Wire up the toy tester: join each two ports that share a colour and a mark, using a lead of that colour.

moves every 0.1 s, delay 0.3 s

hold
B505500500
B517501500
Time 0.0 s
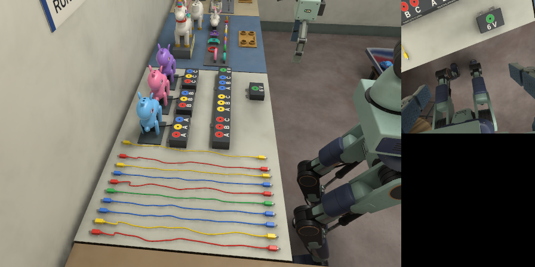C544 R583622475500600500519500598138e647510432

B530501500
B535501500
B527501500
B512501500
hold
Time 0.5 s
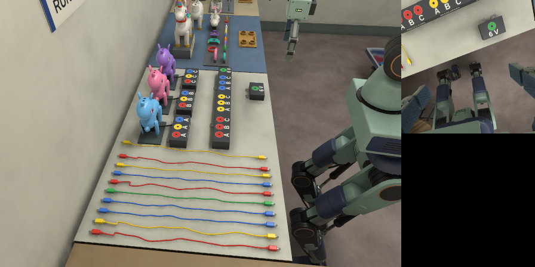C544 R574622476500600500519500598138e641510432

hold
hold
hold
hold
R498506489499500496460
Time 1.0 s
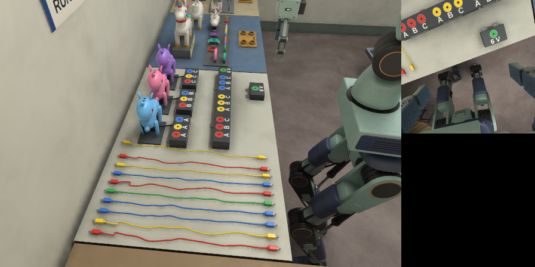C544 R570622477500600500519500598138e634510434

R495513476499499492460
R491521463498498488460
R490526455497498486460
R490528451497498484460
R490529449497498484460
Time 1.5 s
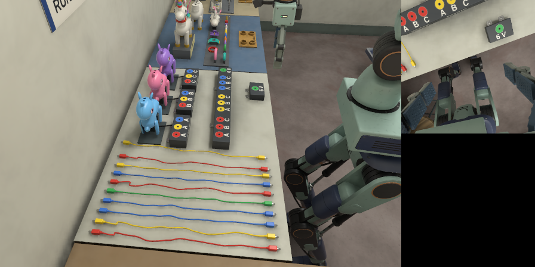C544 R568625470509600499518500598119e630510435

R490529447497498485460
R489529447497498485465
R489529448497499486500
R490529449498499487500
R491528449498498487500
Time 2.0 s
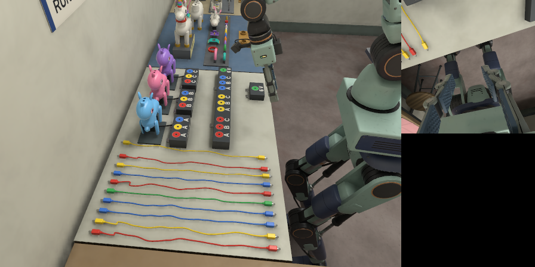C544 R562641442538592495514499599047e604516438

R490529448497499488500
R490530447498499489500
R491530449498499489500
R492532457498499492500
R493534468499500494500
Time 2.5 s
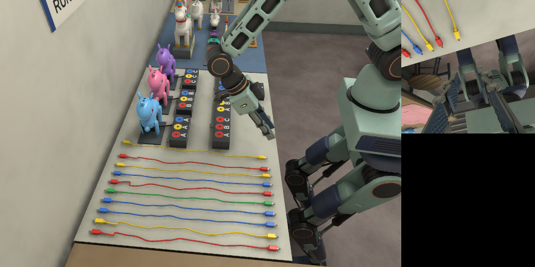C544 R556657413561579494511499599034e574534432

R496531482
R498524493499500500500
R499513499
hold
hold
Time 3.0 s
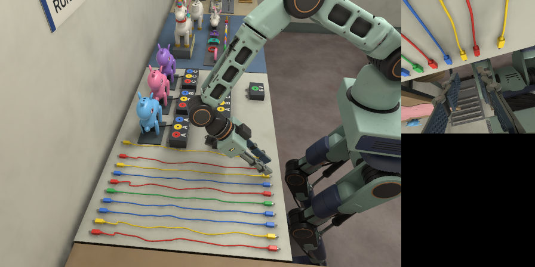C544 R553674396571570494509499600034e557557422

hold
hold
R500507500500501500494
R499514500500501500486
R499516501
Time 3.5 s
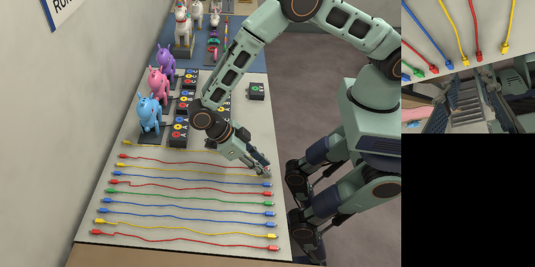C544 R553676396571571494509500600034e556560422

R499514500
R500510500
R500507500
hold
hold
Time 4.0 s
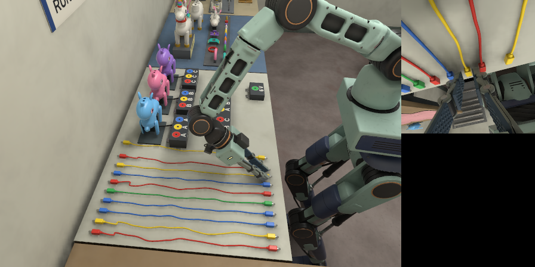C544 R553683396571570493510500599020e554564422

R500502500500500501490
R500502500500500501490
R500502500500500500490
R500501500500500500488
hold
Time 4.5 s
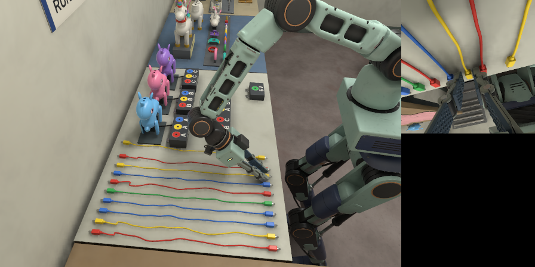C544 R553684396570571493510500599017e553565421

hold
hold
hold
Re501499492
Re504498478
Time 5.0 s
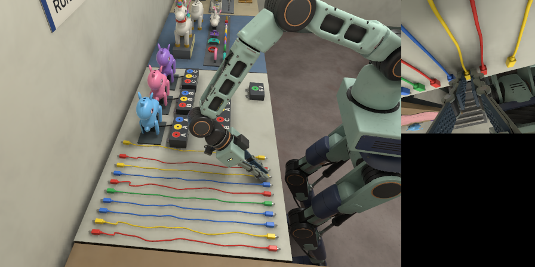C544 R553684396570571493510500599011e553565421

Re507498469
Re508500466
Re509502465
Re509504465
Re510507465
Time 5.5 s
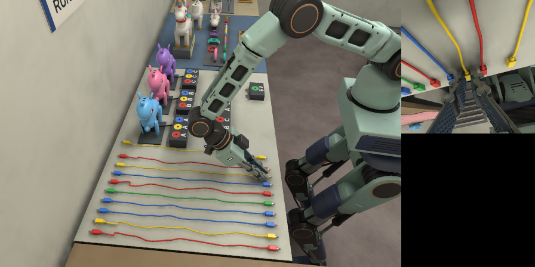C544 R553684396571570492511500599011e555564414

R501501500e511509465
Re511512466
Re511515467
R501501499e511518468
Re512520469
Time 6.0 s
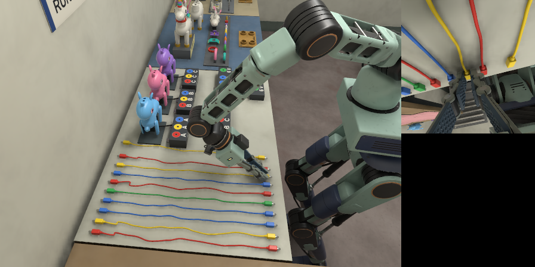C544 R552684396570571492511500599011e560567396

Re513523469
R501499500e513520474
R502488500
R502474501500502501500
R503457504500506505500
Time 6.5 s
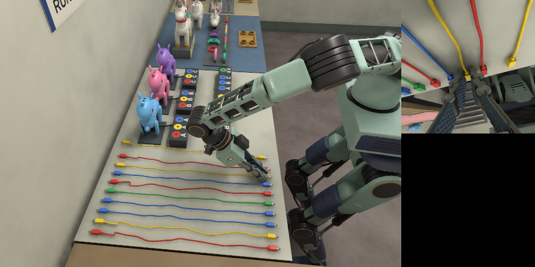C544 R552684396570571493511500599011e566576379

R507447507501510507500e525448502
R511441510503514510500e535443503
R513442512504518512500e543440506
R517448515506521513500e551442510
R519455519508523514500e559445512
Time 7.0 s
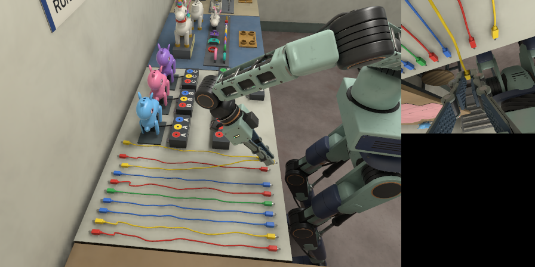C544 R555663398562578486522500597011e575562376

R520469524510524515500e561457510
R516480529512524516500e560470505
R505489536515521517500e551487494
R494494542518518517500e538503481
R481496545520514516500
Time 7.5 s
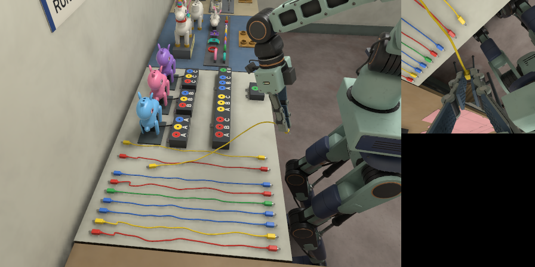C544 R565640408528594478561500579011e605531382

R471497545521511515500
R465498545521509515500
R463498544521507514500
R461500544521506514500
R459504543521505514500
